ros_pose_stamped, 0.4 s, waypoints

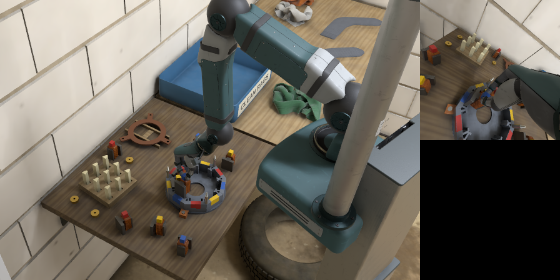R 449 142 117, -11 11 -99, 99 12 -10, 2, tips 16 34 124, 16 58 125, 7 45 63. Base. Camera -327 785 1214, 53 -50 -68, -66 -75 5
pose: {position: {x: 0.4495, y: 0.1424, z: 0.1175}, orientation: {x: -0.665, y: -0.743, z: -0.003, w: 0.077}}
gripper: {position: 0.0020}
thumb: {thumb_x: 0.0160, thumb_y: 0.0344, thumb_z: 0.1242}
index: {index_x: 0.0161, index_y: 0.0582, index_z: 0.1249}
middle: {middle_x: 0.0069, middle_y: 0.0446, middle_z: 0.0627}
base: {forward: 0.0000, left: 0.0000, turn_left: 0.000}

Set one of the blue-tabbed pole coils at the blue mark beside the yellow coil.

pose: {position: {x: 0.4489, y: 0.1441, z: 0.1136}, orientation: {x: -0.661, y: -0.746, z: -0.008, w: 0.075}}
gripper: {position: 0.0000}
thumb: {thumb_x: 0.0180, thumb_y: 0.0474, thumb_z: 0.1201}
index: {index_x: 0.0177, index_y: 0.0467, index_z: 0.1206}
middle: {middle_x: 0.0069, middle_y: 0.0447, middle_z: 0.0627}
base: {forward: 0.0000, left: 0.0000, turn_left: -0.001}
